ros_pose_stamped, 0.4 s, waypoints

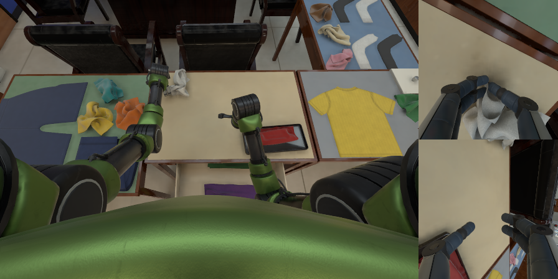R 506 -121 947, 72 0 -70, 70 1 72, 46, tips 0 -32 146, 12 31 147, -12 31 147. L 710 248 816, 0 0 -100, 94 35 0, 0, tips 0 7 143, 12 -8 145, -12 -7 145. Base. Head 0 69. Camera 90 0 1638, 36 0 -93, 0 -100 0
right_pose: {position: {x: 0.5064, y: -0.1210, z: 0.9467}, orientation: {x: 0.648, y: 0.654, z: 0.276, w: 0.276}}
right_gripper: {position: 0.0459}
right_thumb: {thumb_x: 0.0000, thumb_y: -0.0321, thumb_z: 0.1457}
right_index: {index_x: 0.0115, index_y: 0.0310, index_z: 0.1466}
right_middle: {middle_x: -0.0115, middle_y: 0.0307, middle_z: 0.1468}
left_pose: {position: {x: 0.7095, y: 0.2476, z: 0.8155}, orientation: {x: 0.571, y: 0.821, z: 0.001, w: 0.000}}
left_gripper: {position: 0.0000}
left_thumb: {thumb_x: 0.0000, thumb_y: 0.0073, thumb_z: 0.1427}
left_index: {index_x: 0.0115, index_y: -0.0076, index_z: 0.1449}
left_middle: {middle_x: -0.0115, middle_y: -0.0067, middle_z: 0.1450}
base: {forward: 0.0000, left: 0.0000, turn_left: 0.000}
head: {pan: 0.000, tilt: 1.198}

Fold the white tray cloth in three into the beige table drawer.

right_pose: {position: {x: 0.5064, y: -0.1212, z: 0.9466}, orientation: {x: 0.648, y: 0.654, z: 0.276, w: 0.276}}
right_thumb: {thumb_x: 0.0000, thumb_y: -0.0317, thumb_z: 0.1456}
right_index: {index_x: 0.0115, index_y: 0.0306, index_z: 0.1466}
right_middle: {middle_x: -0.0115, middle_y: 0.0303, middle_z: 0.1467}
left_pose: {position: {x: 0.7019, y: 0.2432, z: 0.8480}, orientation: {x: 0.551, y: 0.834, z: 0.004, w: 0.006}}
left_gripper: {position: 0.0002}
left_thumb: {thumb_x: 0.0000, thumb_y: 0.0002, thumb_z: 0.1396}
left_index: {index_x: 0.0115, index_y: -0.0017, index_z: 0.1426}
left_middle: {middle_x: -0.0115, middle_y: -0.0010, middle_z: 0.1428}
base: {forward: 0.0002, left: 0.0001, turn_left: 0.000}
